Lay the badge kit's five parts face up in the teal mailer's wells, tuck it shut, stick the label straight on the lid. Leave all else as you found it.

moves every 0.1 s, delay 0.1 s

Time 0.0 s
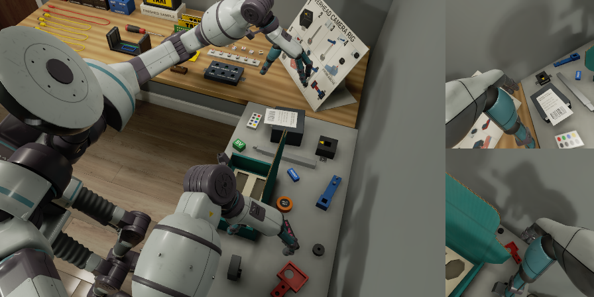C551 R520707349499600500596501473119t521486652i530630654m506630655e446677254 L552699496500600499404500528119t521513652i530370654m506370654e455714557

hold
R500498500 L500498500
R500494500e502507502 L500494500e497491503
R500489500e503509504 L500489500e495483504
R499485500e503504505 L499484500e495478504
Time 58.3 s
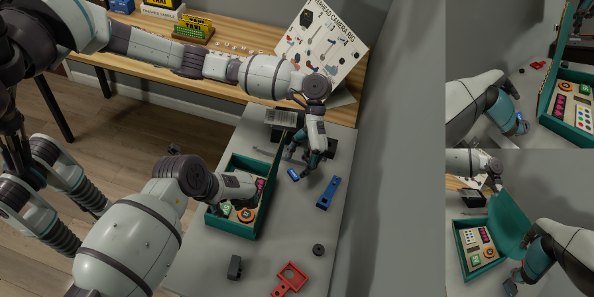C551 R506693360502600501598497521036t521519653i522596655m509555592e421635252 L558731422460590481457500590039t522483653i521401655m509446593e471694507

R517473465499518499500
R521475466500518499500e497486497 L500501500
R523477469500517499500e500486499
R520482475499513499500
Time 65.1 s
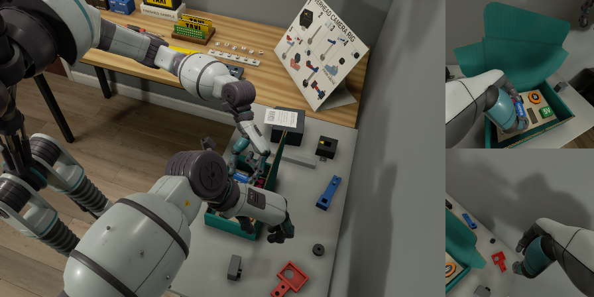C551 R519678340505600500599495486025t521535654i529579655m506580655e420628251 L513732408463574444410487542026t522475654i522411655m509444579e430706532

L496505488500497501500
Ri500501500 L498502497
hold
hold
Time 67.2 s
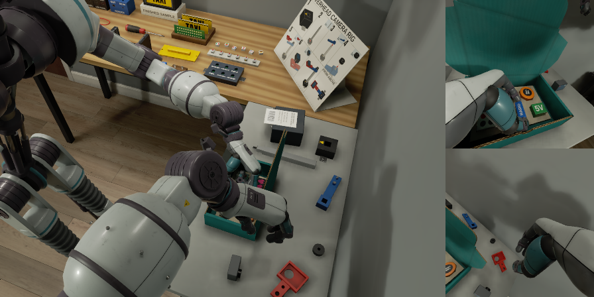C551 R519678340505600500599495486023t521536654i530579654m506579655e420628251 L509741401467573440409492540029t521477653i522410655m509444579e424711529

Lt500502500i499496500
Lt500504500i499494500
Lt500504500
Li499495500
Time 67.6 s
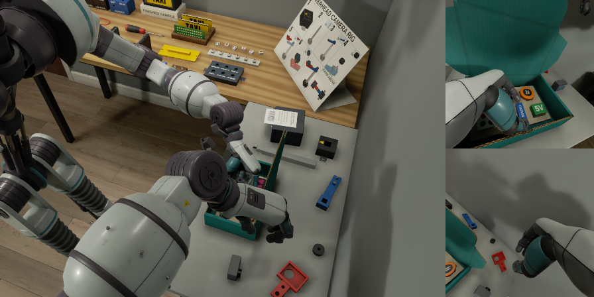C551 R519678340505600500599495486023t521536654i530579654m506579655e420628251 L509741401467573440409492540033t521479653i521407655m509444579e424711529

Lt500504500i499496500
Li499496500
Lt501504500
Li500496500
hold
Li499496500
hold
L500499500
L500493500
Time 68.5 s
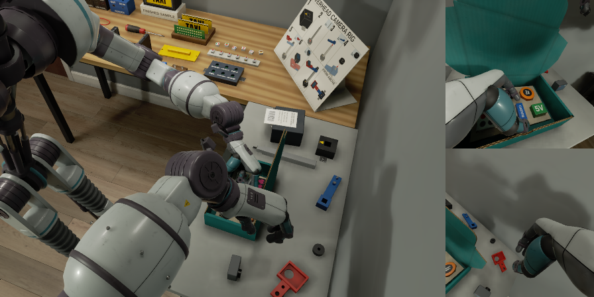C551 R519678340505600500599495486023t521536654i530579654m506579655e420628251 L509741401467573440409492540035t522480653i521405655m509444579e424711529

L500486500500500499500
L499480499500505497500t500502499i500502500
L497479498501510494500t499499500m500500501
L498477499501513492500t499496500m500501507
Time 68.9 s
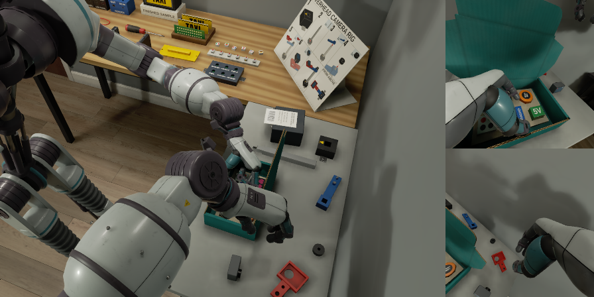C551 R518678340505600500599495486023t521536654i530579654m506579655e420628251 L508735401467574442411495545039t522483653i521403655m509444579e428708530

L497478502501514492500i500502500m500500507e515488507
L496480508500514492500m500500507
L493484512500514492500m500500507
L494488515500513493500m500501506
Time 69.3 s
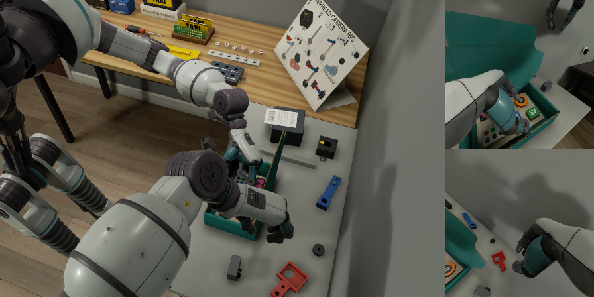C551 R519679340505600500599495486023t521536654i530579654m506579655e420628251 L507727403466579450422506562034t521479653i521405655m509445587e432702535

L494493514501511495500m500501505
L497497508500506497500
L500499502500502499500
L500500500
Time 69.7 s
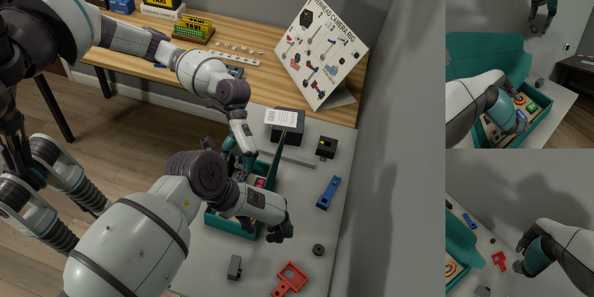C551 R519678340505600500599495486023t521536654i530579654m506579655e420628251 L505724408466582454431511571033t521479653i521405655m509446592e433698538

L500500500
hold
Lt500503501i501495501m499500505
Lt500514502i502484502m499497524
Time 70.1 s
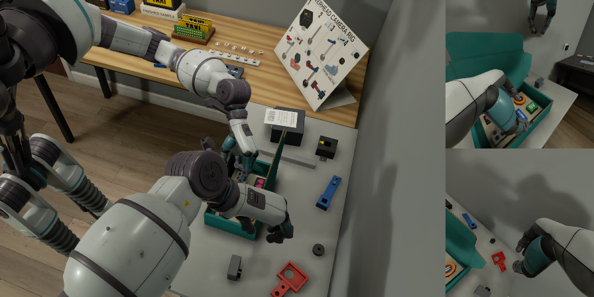C551 R519678340505600500599495486023t521536654i530579654m506579655e420628251 L505724408466582455431510571034t521479653i521405655m509446593e433698538

Lt501523501i506472500m497472550
Lt501527499i506472498m497433555
Lt500523497i506482497m498436537
Li504491498m500455512
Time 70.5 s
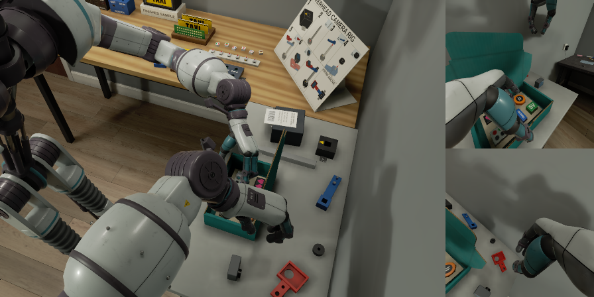C551 R519678340505600500599495486023t521536654i530579654m506579655e420628251 L505724408466582455431510571105t522508654i528374654m505392654e433698538

Lm501478500
hold
Lm500493500
B495504500
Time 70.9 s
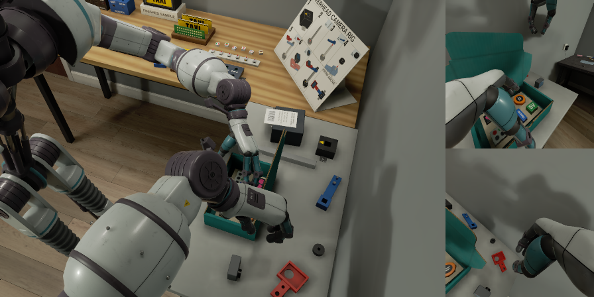C551 R519678340505600500599495486023t521536654i530579654m506579655e420628251 L505724408466582455431510571119t521514652i530370653m506371654e433698538

B485511500
B475518500
B466524500
B459529500
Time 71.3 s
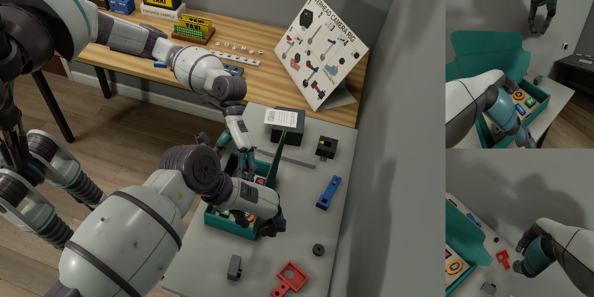C551 R512679349504600500599496486023t521536654i530579654m506579655e412628260 L498724417465582455431510571119t521514652i530370653m506370655e426698547

B455533500
B455533500
B457532500
B461528500
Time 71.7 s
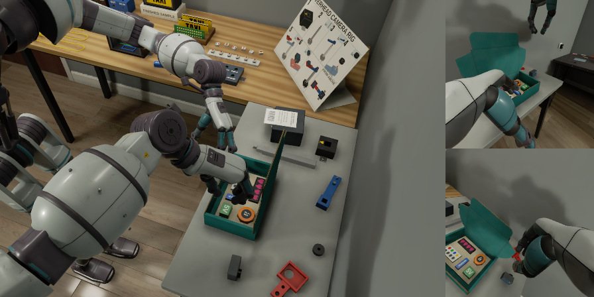C551 R497678369505600500599495486023t521536654i530579654m506579655e398628279 L483724436466582455431510571119t521514652i530370654m506370655e411698566

B468523500
B476517500
R502502497500500500500 B486510500
hold
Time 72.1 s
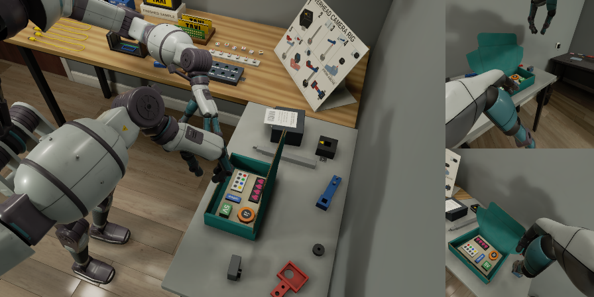C551 R487678380505600499599495486023t521536654i530579654m506579655e389628290 L474724448466582454431511571119t521514652i530370654m506370655e403698577

hold
hold
hold
hold
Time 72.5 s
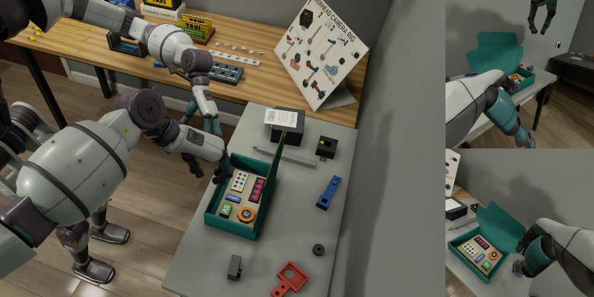C551 R489679378505600500599495486023t521536654i530579654m506579655e390628289 L475724446466582455431510571119t521514652i530370654m506370655e403698577

hold
hold
hold
hold
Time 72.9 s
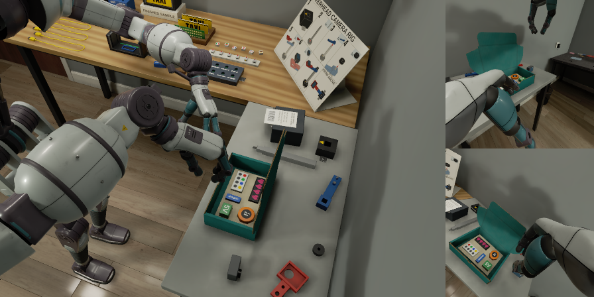C551 R488678379505600499599495486023t521536654i530579654m506579655e390628289 L475724447466582455431510571119t521514652i530370654m506370655e403698577

hold
Re500504500
Re500515501
Re500524502
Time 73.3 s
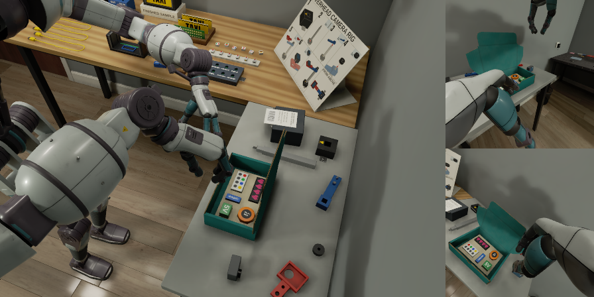C551 R488678379505600500599495486023t521536654i530579654m506579655e390631290 L474724447466582455431510571119t521514652i530370654m506370655e403698577

Re500528504
Re500528505
Re500528505
Re500528506
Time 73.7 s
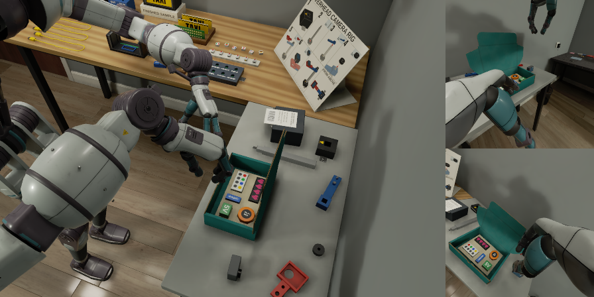C551 R488678379505600500599495486023t521536654i530579654m506579655e389643291 L475724447466582455431510571119t521514652i530370654m506370655e403698577

Re500528507
R500500500e500528508
Re501529510
R500501499e501529511
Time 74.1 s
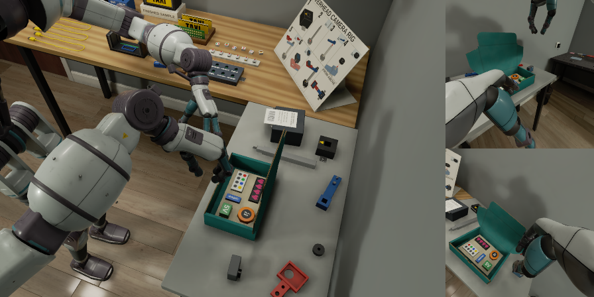C551 R488678379505600500599495486023t521536654i530579654m506579655e389655295 L475724447466582455431510571119t521514652i530370654m506370655e403698577

Re501529512
Re501529513
Re502527514
R500501500
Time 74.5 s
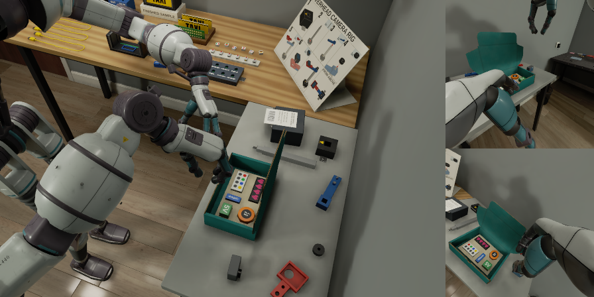C551 R488678379505600500599495486023t521536654i530579654m506579655e390667300 L475724447466582455431510571119t521514652i530370654m506370655e403698577

hold
hold
hold
R502500501500501500500t500502500 L501500500500501500500t500496501
R511499505499502499500i500499500m500499500 L509500497500506497500t500491502i500504501m500504500
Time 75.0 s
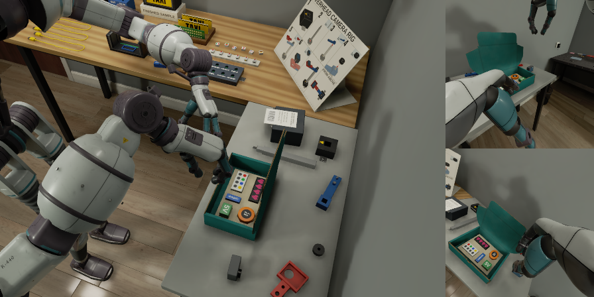C551 R488678379505600500599495486023t521536654i530579654m506579655e390668301 L475724447466582455431510571119t521514652i530370654m506370655e403698577

R523498510499503497500 L518499493501511493500t500489501i500507501m500507500
R537497516499505495500 L524499492501514491500t500488501i500510501m500510500
R546495520498507494500 L526499491501515491500t500489500i500510500m500511500
R549494522498508493500 L526499491501515491500t500489500i500510500m500511500
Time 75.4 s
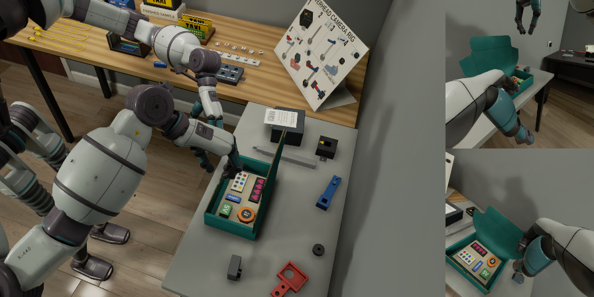C551 R500677384510599498597490480020t522538654i530578654m506579655e402669310 L482724444467586461445516582101t522501654i530379655m506378655e413699569

R549494523498507492500 L525498491501515491500t500490500i500510500m500511500
R548495522498507492500 L524498491501516490500t500489500i500510500m500511500
R546496520498507492500 L525498491501516490500t500489500i500511500m500511500
R537498516498506494500e523495526 L525499491501515490500t500491500i500511500m500511500
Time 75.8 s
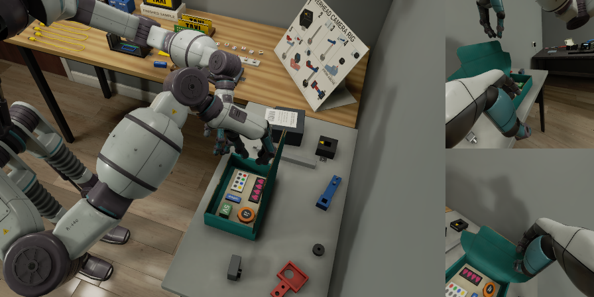C551 R522675393519598493593480470020t522538654i530578654m506579655e417669325 L493723440472591470469521593075t521488654i530392655m506392655e426699558

R526500512498504495500e516495518 L525499490501515491500t500492500i500511500m500511500
R513499506 L524498490501515491500t500492500i500511500m500512500
R504501501 L523498491501515490500t500492500i500511500m500512500
L523498490501515490500t500491500i500511500m500512500
